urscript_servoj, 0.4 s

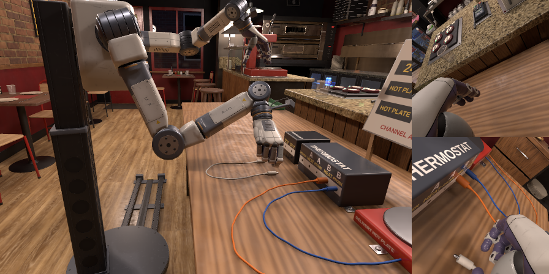R joints 16 10 9 102 -34 -115 75, 462 -431 36, 0 1 -100, -21 -98 -1, 13, tips 17 27 106, 17 67 108, 7 43 74, -10 40 66, -22 39 59. L joints 88 4 -66 78 47 -98 63, 622 -63 329, 0 0 -100, -100 0 0, 96, tips 15 12 123, 21 -106 124, 4 -106 125, -13 -107 122, -28 -104 102. Torso joints 728. Base. Camera 29 -988 347, 35 88 -32, 93 -36 2
servoj([0.2848, 0.1669, 0.1590, 1.7735, -0.5907, -2.0143, 1.3011]) # right
rq_move(220) # right
set_thumb([0.017, 0.027, 0.106]) # right
set_index([0.017, 0.067, 0.108]) # right
set_middle([0.007, 0.043, 0.074]) # right
set_ring([-0.010, 0.040, 0.066]) # right
set_little([-0.022, 0.039, 0.059]) # right
servoj([1.5309, 0.0652, -1.1535, 1.3684, 0.8210, -1.7157, 1.0976]) # left
rq_move(0) # left
set_thumb([0.015, 0.012, 0.123]) # left
set_index([0.021, -0.106, 0.124]) # left
set_middle([0.004, -0.106, 0.125]) # left
set_ring([-0.013, -0.107, 0.122]) # left
set_little([-0.028, -0.104, 0.102]) # left
set_torso([0.728])
set_base([0.000, 0.000, 0.0000])

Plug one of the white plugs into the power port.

servoj([0.2500, 0.1470, 0.1688, 1.7109, -0.5911, -1.9364, 1.3553]) # right
rq_move(223) # right
set_thumb([0.017, 0.028, 0.106]) # right
set_index([0.017, 0.065, 0.107]) # right
set_middle([0.007, 0.044, 0.074]) # right
set_little([-0.021, 0.039, 0.059]) # right
set_base([0.000, 0.000, 0.0006])
